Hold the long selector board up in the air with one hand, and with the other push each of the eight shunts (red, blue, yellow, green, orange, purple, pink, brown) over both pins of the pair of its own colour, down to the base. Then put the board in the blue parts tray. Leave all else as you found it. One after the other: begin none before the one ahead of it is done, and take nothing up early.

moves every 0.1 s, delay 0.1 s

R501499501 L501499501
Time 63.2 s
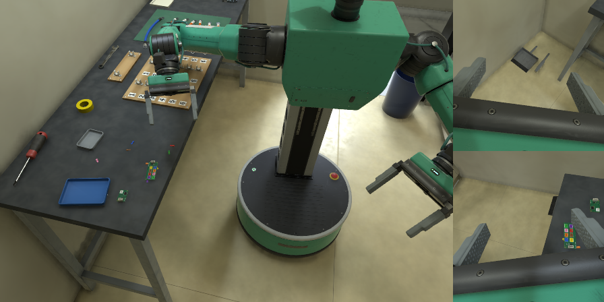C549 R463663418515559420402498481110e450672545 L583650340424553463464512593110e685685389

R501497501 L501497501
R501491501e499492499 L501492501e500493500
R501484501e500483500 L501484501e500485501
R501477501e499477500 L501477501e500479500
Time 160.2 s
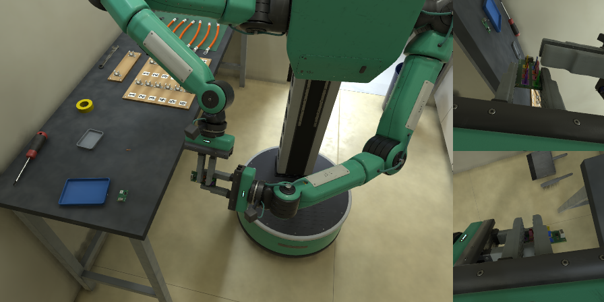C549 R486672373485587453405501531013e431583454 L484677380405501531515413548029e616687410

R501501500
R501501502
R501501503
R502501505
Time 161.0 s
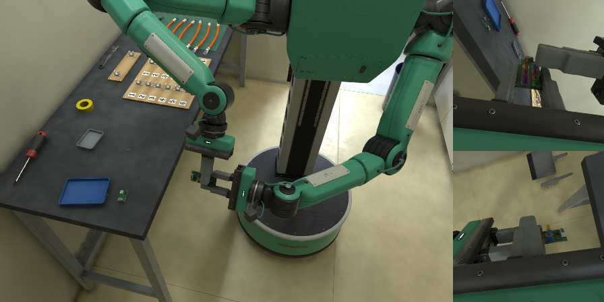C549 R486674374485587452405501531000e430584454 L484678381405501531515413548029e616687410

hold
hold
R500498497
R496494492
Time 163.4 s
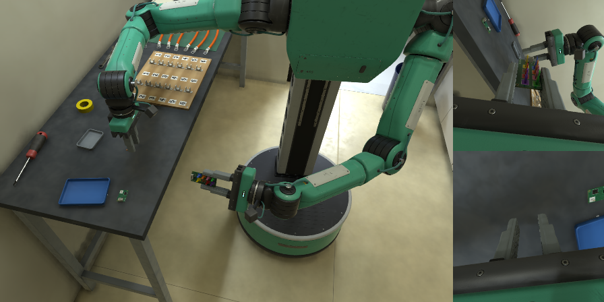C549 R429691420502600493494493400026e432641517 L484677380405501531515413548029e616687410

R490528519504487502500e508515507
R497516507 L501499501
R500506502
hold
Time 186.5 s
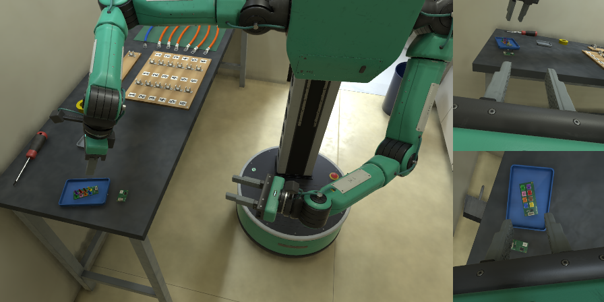C549 R407677390460591488469499595042e422617489 L502678374405500531531500595046e628693412

hold
hold
hold
hold
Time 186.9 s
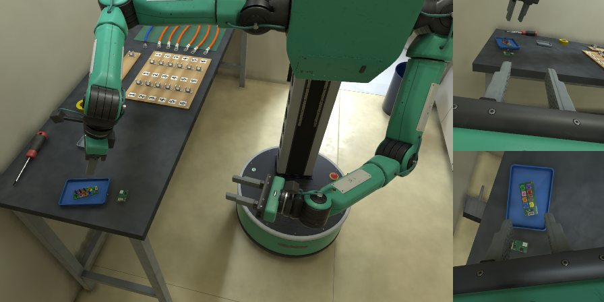C549 R407677390460591488469499595042e422616489 L502678374405500531531500595046e628693412

hold
hold
hold
hold
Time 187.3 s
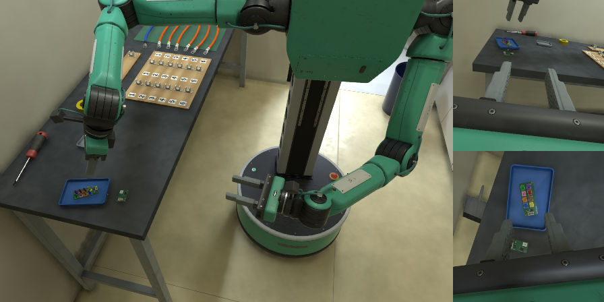C549 R407677390460591488469499595042e422616489 L502678374405500531531500595046e628693412

done
